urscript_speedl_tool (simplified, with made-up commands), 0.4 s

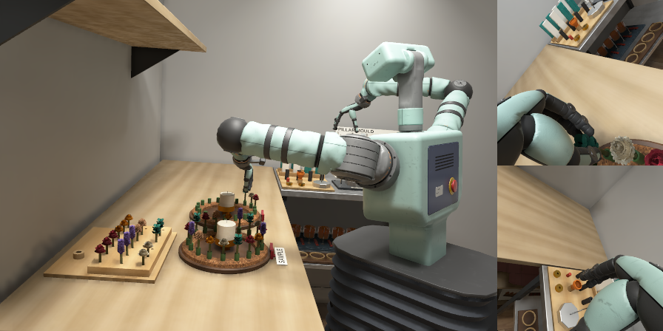R 406 144 1625, 0 100 0, -72 0 70, 81, tips 13 -10 103, 18 89 104, 3 90 105. L 19 363 1400, 2 100 1, -17 1 -99, 13, tips 13 -26 105, 20 -50 105, 6 -52 105. Base. Camera 454, 1 20 98, 100 -7 0

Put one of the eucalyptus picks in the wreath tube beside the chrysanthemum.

right: speedl(in_tool([0.000, 0.000, 0.000, 0.00, 0.00, 0.00]), a=5)
right: rq_move(0)
right: set_thumb([0.000, 0.000, 0.000])
right: set_index([0.000, 0.000, 0.000])
right: set_middle([0.000, 0.000, 0.000])
left: speedl(in_tool([0.000, 0.001, 0.016, 0.00, 0.00, 0.00]), a=5)
left: rq_move(255)
left: set_thumb([-0.002, 0.001, -0.003])
left: set_index([0.000, 0.000, 0.000])
left: set_middle([0.000, 0.000, 0.000])
set_base([0.000, 0.000, 0.000])
